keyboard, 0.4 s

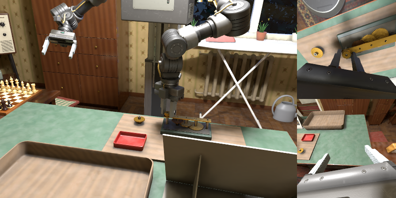R -408 282 1080, -7 60 -80, -99 -13 0, 110. L 90 453 858, 0 100 0, 74 0 -67, 31. Base. Camera 539, 1 42 91, 100 -3 0

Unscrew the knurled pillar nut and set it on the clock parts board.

L> e47
